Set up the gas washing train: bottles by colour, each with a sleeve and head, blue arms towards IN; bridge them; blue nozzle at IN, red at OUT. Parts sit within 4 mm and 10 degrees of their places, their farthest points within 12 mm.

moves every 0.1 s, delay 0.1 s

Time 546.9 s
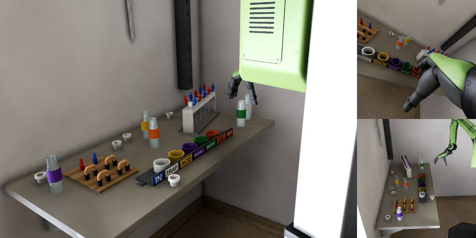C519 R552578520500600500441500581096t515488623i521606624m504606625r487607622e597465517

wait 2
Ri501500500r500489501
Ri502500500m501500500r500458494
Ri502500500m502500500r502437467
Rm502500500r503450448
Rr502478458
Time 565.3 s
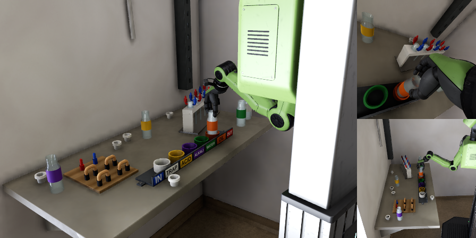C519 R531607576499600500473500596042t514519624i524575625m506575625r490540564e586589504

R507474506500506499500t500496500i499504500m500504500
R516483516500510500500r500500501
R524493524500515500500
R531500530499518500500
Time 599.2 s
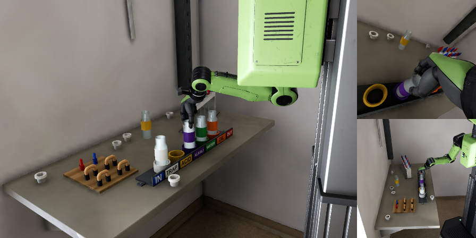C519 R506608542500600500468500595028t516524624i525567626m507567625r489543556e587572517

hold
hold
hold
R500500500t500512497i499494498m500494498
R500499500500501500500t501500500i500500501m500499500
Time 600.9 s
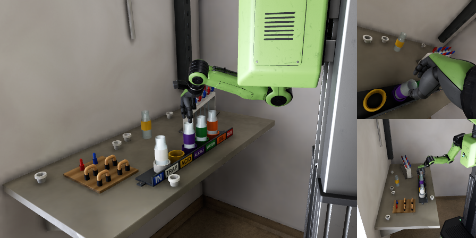C519 R504599544499600500482500598044t515517625i524576626m507576626r490540566e580572520

R475492526500506499500
R469499534
R465503538500499500500
R465505539500497500500
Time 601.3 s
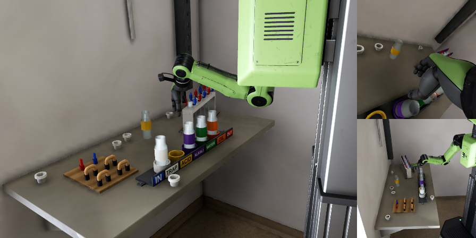C519 R493598554500600500487500599050t515514625i524579626m507580626r490540566e569573522

R465504538501496500500
R465504539501495501500
R464504539501494501500
R465505539501493500500
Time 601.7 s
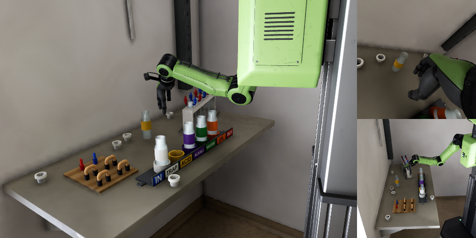C519 R478600570500600499482501598050t515514625i524579626m507580626r490540566e553571524

R465504538501493500500
R467504536501493501500
R471504531501493501500
R479503524501494501500
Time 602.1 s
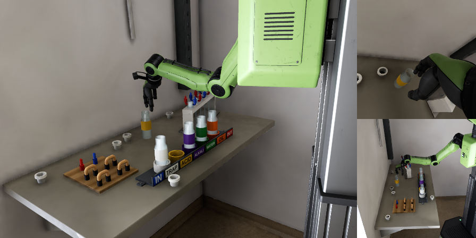C519 R463601584500600499472501596050t515514625i524579626m507580626r490540566e537564526

R486501517501495500500
R494501509
hold
hold
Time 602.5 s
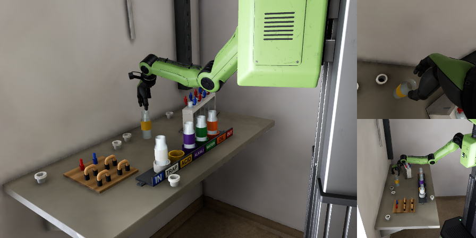C519 R457602590501600499467501594050t515514625i524579626m507580626r490540566e528559528

hold
R500508500501499501500t500503500i500499500m499499500
R500517500t500507499i499497499m499497499r500500499
R501520500500498501500t500502500i500497500m500497500r500500501
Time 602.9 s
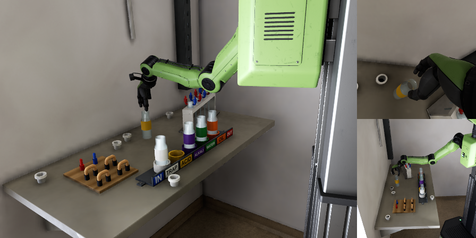C519 R458604590500600500466500594048t515516624i524579626m506579626r490540566e529559528

R500516500500498500500t500504500i500497500m500497500r500501500
R500514500t500498500i500499500m500499500r500500501
R500511500500499500500
hold
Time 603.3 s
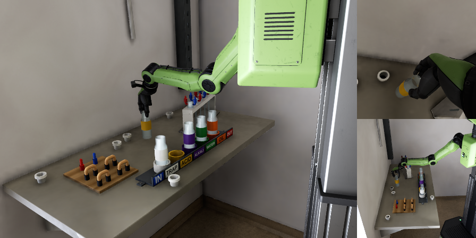C519 R457612590499600500464500593043t515518624i524576625m506576625r490540566e529561526

R501502500i500501500
hold
Rt500508500i500492500m500492500
Rt500512500i500488500m500488500
Rt500511500i500489500
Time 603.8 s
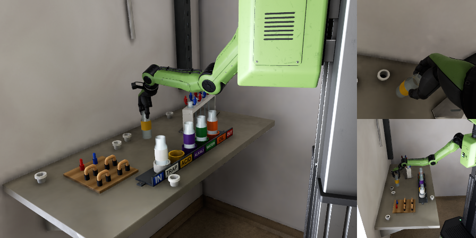C519 R458612591500600500463500593032t515523624i524570626m506570625r490540566e529561526

Rt500502500i500500499m500500499r500500499
Rt501511497i499497498m500498497r500500497
Rt502519494i499493497m500493496
Rt502521494i499490498m500490497r500500497
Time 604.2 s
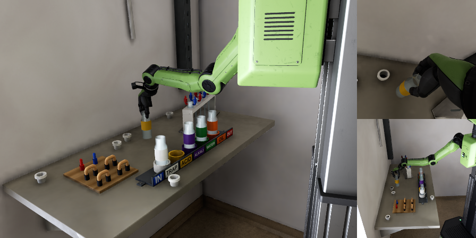C519 R458612591500600500463500593029t516525624i524569625m506569624r490540564e529561526

Rt501520494i499488497m500489497r500500497
Rr500500497
Rr500500497
Rt501520494r500500497
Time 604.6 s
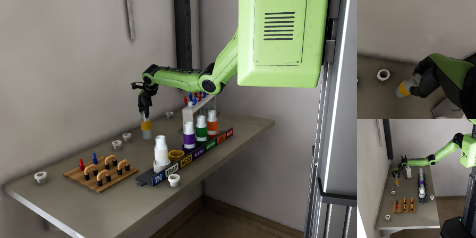C519 R458612591500600500463500593028t516525624i525569625m506569625r490540560e529561526

R500494500
R500483499500501500500r500501498
R502476495500503500500
R506476488500503500500
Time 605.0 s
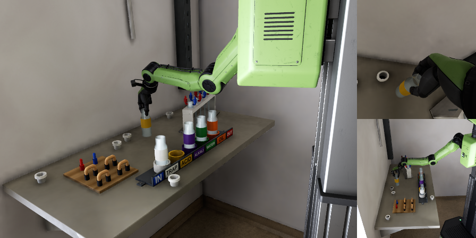C519 R458608590500600500464500593028t516525624i525568625m506569625r490541558e529561527

R512482476500503500500r500501499
R518488464
R522493456
R523495452r499501499
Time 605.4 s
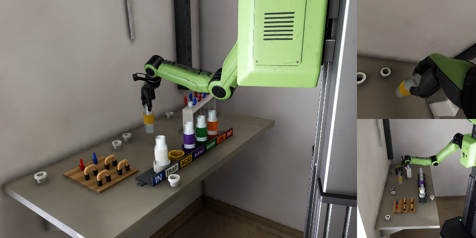C519 R464601579499600501468499595028t516525624i525568625m506569625r490542557e537565526

R523496451499498499500
R522497451499495499500
R522497451499493500500
R522497451499492500500
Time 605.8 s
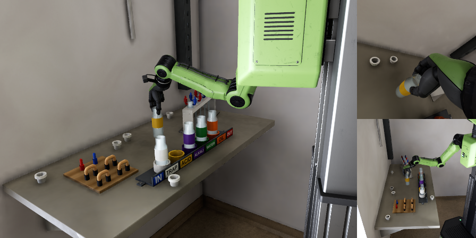C519 R475599560500600501464499593028t516525624i525568625m506569625r489543556e551573521

R523497450499490500500
R523498450499488499500
R522500452500486499500
R519501455500485500500
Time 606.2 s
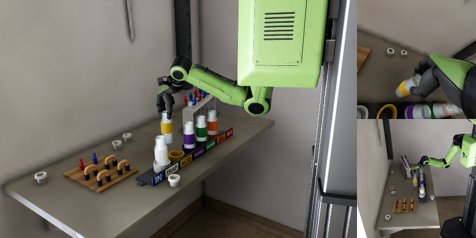C519 R485598540500600501450499587028t516525624i525568625m506569625r489543556e565578514

R516503461499487500500
R512504471499489500500
R507504482500493499500
R502502492
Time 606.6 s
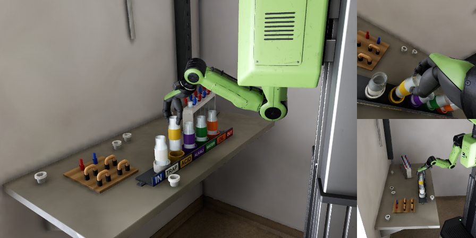C519 R492599526499600501435499576028t516525624i525568625m506569625r489543556e576580506

R499501497500499500500
hold
hold
R500508500499500500500
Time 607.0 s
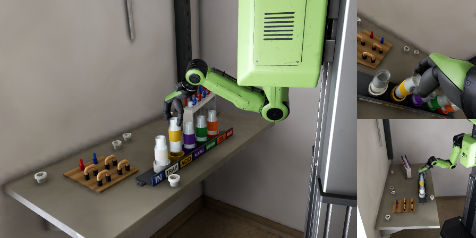C519 R492599525499600500434499575028t516525624i525568625m506569625r489543556e577581505

R500516500499499500500
R500520500499498500500
R500518500500497500500
R500517500500497500500t502521494i498489497
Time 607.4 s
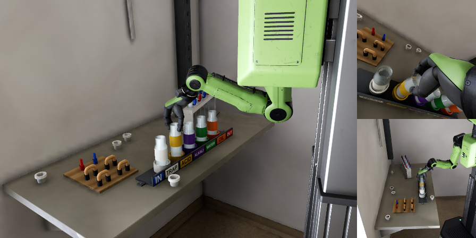C519 R492606525500600499433500574028t515525624i525568625m506569625r489543556e579581503

R500515500500497500500
R500509500
hold
hold
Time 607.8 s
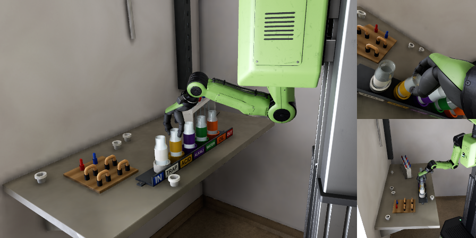C519 R492610525499600499430500572028t516525624i524568625m506569625r489543556e581581502

hold
Rt501511498i499494499m500495499
R500500500t501500500i500500501m500499500
Rt500499500i500502500m500501500
Rt500498500i500503500m500503500
Rt500497500i500504500m500504500
Rt500495500i500504500m500505500r500499502
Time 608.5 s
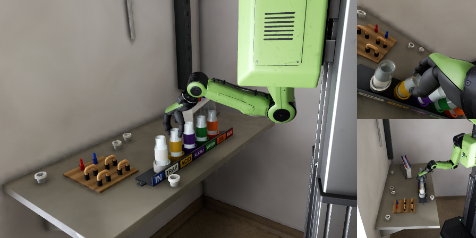C519 R492610525500600499430500572035t516522624i524572625m506572625r489543556e581581502

Rm500503500r500499505
R500497500r501499505
R500487500500502500500r501499506
R500477501501503500500i499501500r500499505
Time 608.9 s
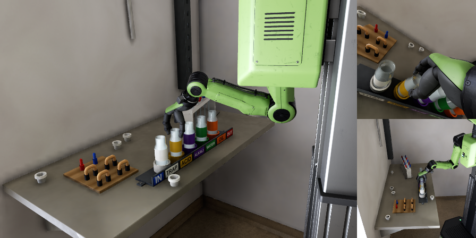C519 R493610525500600499431500572041t516518624i524574625m507575625r490541561e581581502

R497473503501505500500t499500500r500499504
R493475508500506500500t499496500i500505500m500505500
R483483518500508500500t500495500i500505500
R473494529500508499500t500496500
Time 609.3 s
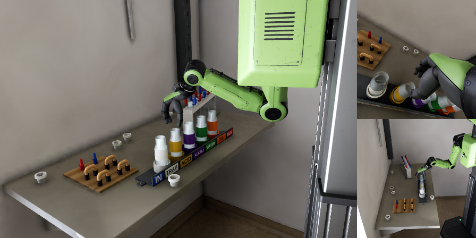C519 R490599528499600500436499577046t515516624i524577625m507577625r490540566e576581505

R466502537500507499500m500502500
R464505541500506500500
R463506542500505501500
R464506542500504500500
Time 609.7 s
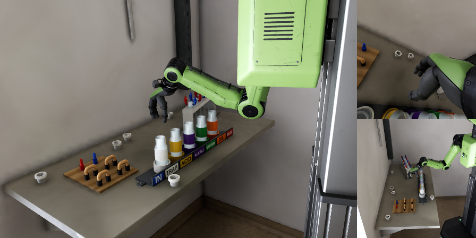C519 R474600545500600500445500584052t515514624i524580625m507580625r490540566e555579512

R464506542
R463506543501501501500
R463507543
R463507542
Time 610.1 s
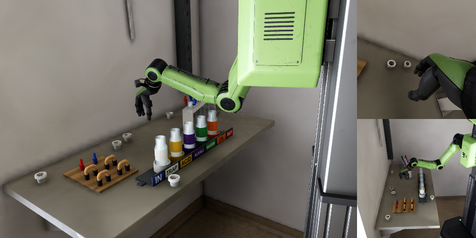C519 R457603562500600500447501585052t515514624i524580625m507580625r490540566e538572517

R465506540501498501500
R467506538501497500500
R471505535501497500500
R474504531501497501500
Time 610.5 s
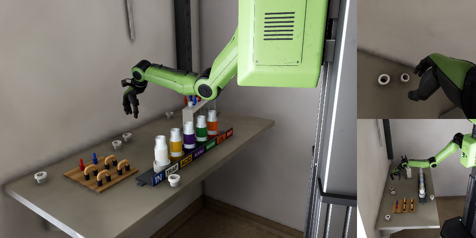C519 R443606577501600499445501583052t515514624i524580625m507580625r490540566e521560521

R479504525501496501500
R485503518501496501500
R492502510
hold
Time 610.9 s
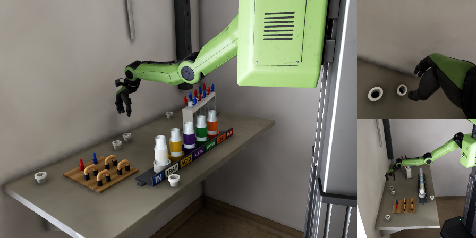C519 R435607584500600500441500581052t515514624i524580625m507580625r490540566e510548523

hold
hold
R500502500
R500508500e500509500
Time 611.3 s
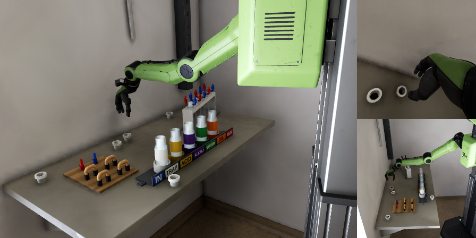C519 R436607585500600500441500581052t515514624i524580625m507580625r490540566e511548523

R500517500e500517500
R500524500e499521500
R500526500e498519500
R500522500e499519500
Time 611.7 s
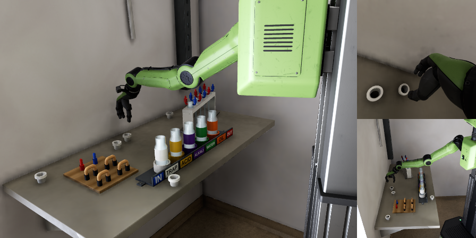C519 R436615585500600500441500581052t515514624i524580625m507580625r490540566e510554523

R500519499e500520500
R500518500e500520500
R500516500e500521500
Re501516500
